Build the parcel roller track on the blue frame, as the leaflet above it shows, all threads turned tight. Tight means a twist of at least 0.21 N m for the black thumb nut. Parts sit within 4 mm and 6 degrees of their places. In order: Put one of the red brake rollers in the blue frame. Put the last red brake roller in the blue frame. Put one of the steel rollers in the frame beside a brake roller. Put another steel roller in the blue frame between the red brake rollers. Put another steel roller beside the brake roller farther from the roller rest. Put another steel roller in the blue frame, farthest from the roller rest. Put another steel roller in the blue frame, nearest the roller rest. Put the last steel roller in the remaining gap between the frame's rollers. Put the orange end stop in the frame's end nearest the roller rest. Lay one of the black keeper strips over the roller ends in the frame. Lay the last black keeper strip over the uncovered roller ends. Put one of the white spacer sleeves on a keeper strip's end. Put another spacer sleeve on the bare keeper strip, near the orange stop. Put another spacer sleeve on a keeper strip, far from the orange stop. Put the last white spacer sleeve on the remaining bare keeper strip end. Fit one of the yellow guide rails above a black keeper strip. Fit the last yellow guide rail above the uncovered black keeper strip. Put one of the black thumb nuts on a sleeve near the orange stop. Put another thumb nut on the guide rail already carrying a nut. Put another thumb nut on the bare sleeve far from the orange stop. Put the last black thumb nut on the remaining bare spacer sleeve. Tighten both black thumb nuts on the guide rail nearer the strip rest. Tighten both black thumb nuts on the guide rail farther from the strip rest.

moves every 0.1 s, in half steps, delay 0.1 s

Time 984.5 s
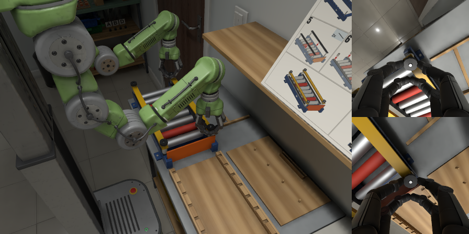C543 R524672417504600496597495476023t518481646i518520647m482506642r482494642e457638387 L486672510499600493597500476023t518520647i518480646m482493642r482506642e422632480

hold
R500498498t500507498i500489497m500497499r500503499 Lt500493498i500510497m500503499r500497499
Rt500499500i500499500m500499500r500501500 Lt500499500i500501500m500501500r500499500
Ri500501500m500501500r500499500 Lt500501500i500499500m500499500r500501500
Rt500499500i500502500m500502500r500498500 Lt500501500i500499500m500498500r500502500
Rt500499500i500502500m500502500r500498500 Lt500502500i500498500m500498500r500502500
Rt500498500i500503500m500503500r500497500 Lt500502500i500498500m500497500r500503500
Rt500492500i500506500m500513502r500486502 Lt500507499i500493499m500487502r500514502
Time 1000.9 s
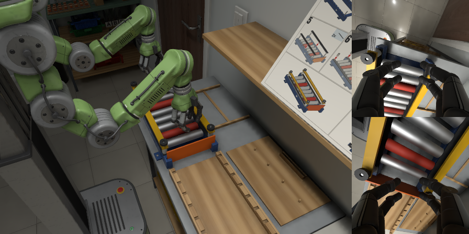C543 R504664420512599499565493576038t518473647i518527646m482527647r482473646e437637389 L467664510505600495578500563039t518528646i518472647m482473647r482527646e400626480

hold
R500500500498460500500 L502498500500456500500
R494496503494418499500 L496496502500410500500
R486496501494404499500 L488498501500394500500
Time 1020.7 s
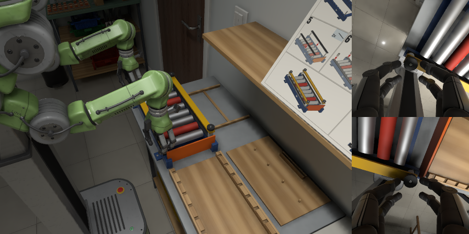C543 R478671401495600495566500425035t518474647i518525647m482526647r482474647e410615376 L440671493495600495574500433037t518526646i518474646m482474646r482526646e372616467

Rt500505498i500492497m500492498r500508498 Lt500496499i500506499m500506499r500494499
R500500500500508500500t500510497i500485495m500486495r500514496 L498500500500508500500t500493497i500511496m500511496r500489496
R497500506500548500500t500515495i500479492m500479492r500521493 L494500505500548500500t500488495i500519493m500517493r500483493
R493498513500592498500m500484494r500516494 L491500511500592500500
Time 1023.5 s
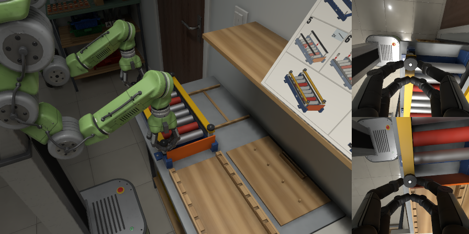C543 R482671399501600494600500509022t518481646i518519646m482506641r482493642e414634377 L444671492502600493598500520024t519520647i518480646m482494642r482507642e376634469

R488500501500568500500 L488500499500568500500i501519493
R496500500500524500500 Li501519493
Ri499480492m500495498 Li501519493
Li502519493
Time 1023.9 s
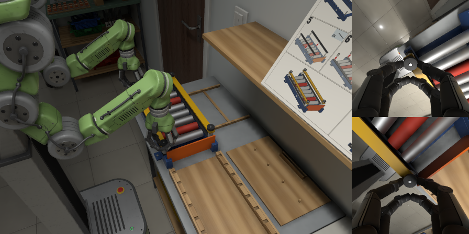C543 R480671400498600493595500468022t518481646i518519646m482506641r482493642e413634377 L442671492499600493598500479024t519520647i518480646m482494642r482506642e376634469

Rt501511496i499485494m500496498r500504498 L500500500500500502500t500489496i501515495m500504498r500496498
Rt500504499i500495499m500499500r500501500 Lt500496499i500505499m500501500r500499500
Rt500499500i500501500m500501500r500499500 L498498498t500501500i500499500m500499500r500501500
Rt500499500i500501500m500501500r500499500 Lt500502500m500499500r500501500
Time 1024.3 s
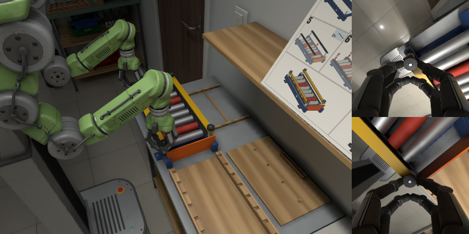C543 R480671400498600493595500469024t518480647i518519646m482506642r482493642e413634377 L442671492498600493598500479025t519520647i518479647m482494642r482507642e376634469

Rt500499500i500502500m500502500r500498500 L498500500t500502500i500499500m500498500r500502500
Rt500498500i500502500m500502500r500498500 Lt500502500i500498500m500498500r500503500
R498498498t500494500i500505500m500509501r500492501 Lt500505500i500495500m500492501r500509501
Rt500493500i500506500m500514503r500486503 Lt500506500i500494500m500485503r500514503
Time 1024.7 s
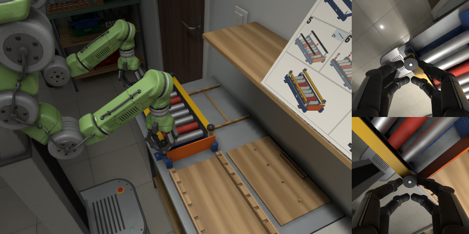C543 R480671400498600493595500469031t518476647i518523647m482510642r482489642e413634377 L442671492498600493598501479032t519524647i518476646m482490642r482511643e376634469

Rt500496500m500515504r500486503 Lt500503500i500496500m500485503r500514503
Rt500499500m500511503r500489503 Lm500489503r500510503
R500500500500492500500t500501500m500507502 L500500500500492500500m500494502r500506502
R506498499500452500500r500496501 L506498499500450500500m500496501
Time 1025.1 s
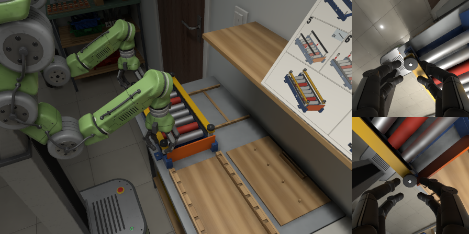C543 R480671400498600493596500471039t518472647i518527647m482525646r482475646e413634377 L442672492498600493598501482039t519528647i518473647m482475646r482525646e376634469

R512498499500408500500 L512498499500406500500r500502500
R514498501500386500500 L514498503500388500500
R514498505502384500500m500501500 L515496507502384500500r500501500
R513496507502384500500 L513496509502384500500
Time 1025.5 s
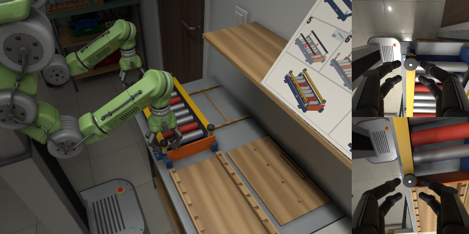C543 R483671400503600494588500547039t518473647i518527647m482527646r482473646e413633377 L446671493503600494583501556039t519528647i518472647m482473646r482527646e376631469

R511496509500384498500 L509498511500384498500
R507498513500382498500 L505498514500384498500
R503498516500382500500 L503498516500384500500
R501498516500384500500 L499498516500384500500
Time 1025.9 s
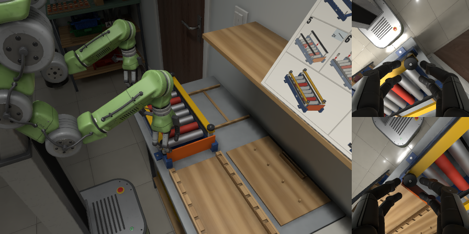C543 R485671403506600499519500598039t518473647i518527647m482527646r482473646e413631377 L448671496507600499509501600039t519528647i518472647m482473646r482527647e375628468

R498500516500384500500 L496498516500384500500
R493500515500384500500 L491498515500384500500
R489498513500384500500 L489500513502382500500
R487498511502384500500 L487500509502382500500
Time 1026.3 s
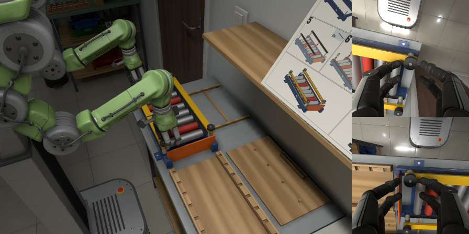C543 R485671407505600504436500577039t518473647i518527647m482527646r482473646e412628377 L447671500505600505428500570039t519528647i518472647m482473646r482527647e374625468

R485500509502384500500 L482500506500384500500
R482500506500384500500 L482498504500384500500
R482498502500384498500 L482498502500384500500
R482498500500384498500 L482500498500384500500
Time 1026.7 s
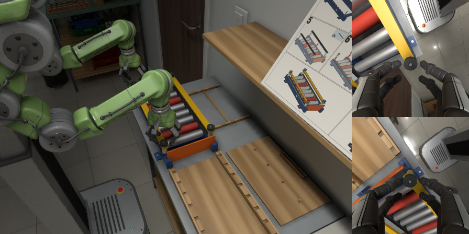C543 R481671408500600507400500500039t518473647i518527647m482527646r482473646e411624376 L443671501499600507401500489039t519527647i518472647m482473646r482527647e373619467

R484500496500384500500 L483500494500384500500
R485500491500384500500 L485498489500384500500
R487498487500382500500 L487498487500382500500
R489500485500382500500 L491500485502384500500
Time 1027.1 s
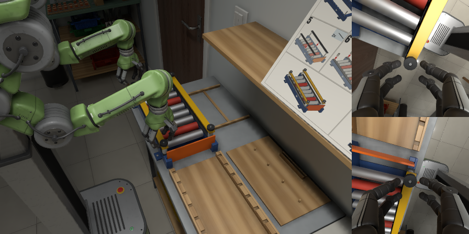C543 R478671406495600504437500422039t518473647i518527647m482527646r482473646e410619376 L440671499494600503446500416039t519527647i518472647m482473646r482527647e372613467

R491502485500384500500 L494502482502384500500e498516500
R495502484500384500500 L498502482500382498500e500528500
R501500484500384500500e500488500 L501500484500382500500e500512500
R504500484500382500500e500500500 L505500486500384500500e502494500
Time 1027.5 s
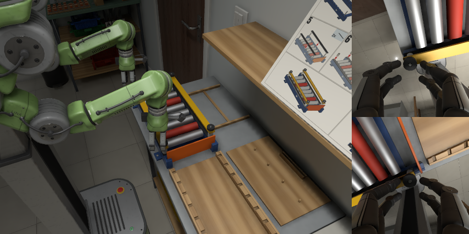C543 R477671403494600498520500402039t518473647i518527647m482527646r482473646e410615376 L439671495493600498531500405039t519527647i518472647m482473646r482527647e372615467

R504502484500390500500 L507504485500392500500e500494500
R505500489500432500500 L505500491500432500500e502498500
L502500496500476500500
hold
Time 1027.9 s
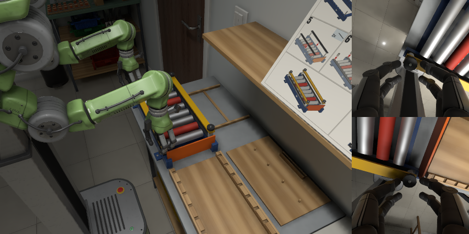C543 R478672401495600495567500425039t518473647i518527647m482527646r482473646e409614376 L440672493495600495574500433039t519527647i518472647m482473646r482527647e372615467

hold
R498498500t500503500i500497500m500498500r500502500 L498498500t499497500i500503500m500503500r500497500
R498498502t500509500i500492500m500492500r500508500 Lt499491500i500508500m500508500r500492500
Rt500506500i500495500m500495500r500505500 Lt500496500i500503500m500502500r500498500
R498500500500508500500t500505498i500493498m500493498r500507498 L498500502500508500500t500494498i500508498m500508498r500492498
